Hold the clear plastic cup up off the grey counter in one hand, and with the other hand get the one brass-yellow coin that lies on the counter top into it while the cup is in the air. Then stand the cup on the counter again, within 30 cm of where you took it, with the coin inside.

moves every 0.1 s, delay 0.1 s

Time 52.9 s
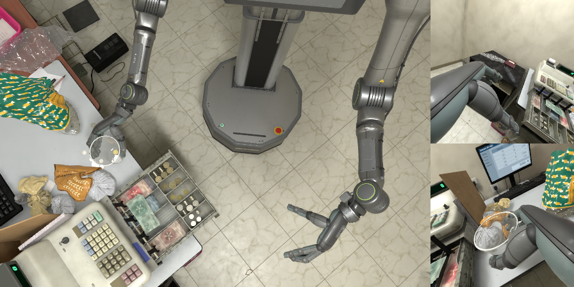C578 R396793307503557418400499495088t519506648i525615650m505607649r485607644l467609629e440738431 L551748240418557508510500600114t518513647i525375648m505376649r485375645l467377622e616735344

Rt500488500i500505500m500508500r500509500l500507497
Ri500506499l500507497
Rt499495500
R501498502t499498500m500504500r500504500l500503499
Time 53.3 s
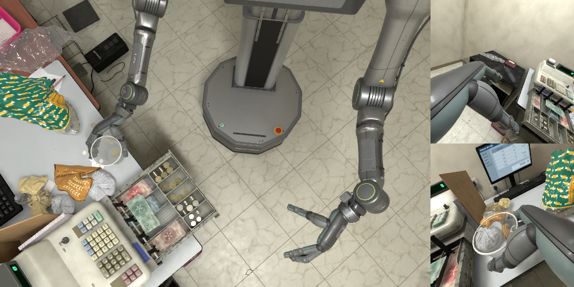C578 R396793307503557418400499495107t518494648i525623649m505615649r485615644l467616626e440738431 L551748240418557508510500600114t518513647i525375648m505376649r485375645l467377622e616735344

R501497506t500496500m500506500r500507500l500505498
R501495512t500493499m500509500r500509500l500506497
R501493518
R501490525
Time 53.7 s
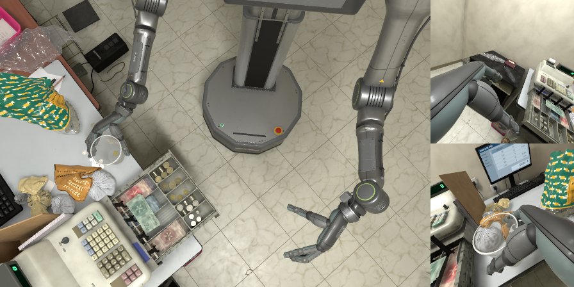C578 R396792309503557418400499495114t518488647i525624649m505623650r485624645l467622623e439737434 L551748240418557508510500600114t518513647i525375648m505376649r485375645l467377622e616735344

R501487530
R503483535
R506478537
R509473540
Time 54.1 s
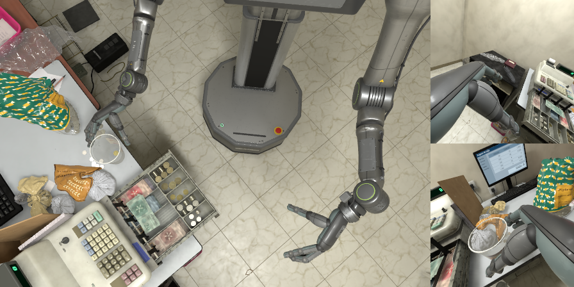C578 R396788320503557418400499495114t518487647i525624649m505625650r485625645l467623622e438732447 L551748240418557508510500600114t518513647i525375648m505376649r485375645l467377622e616735344

R512468542
R513467541500499500500
R513469537500499499500
R511474530
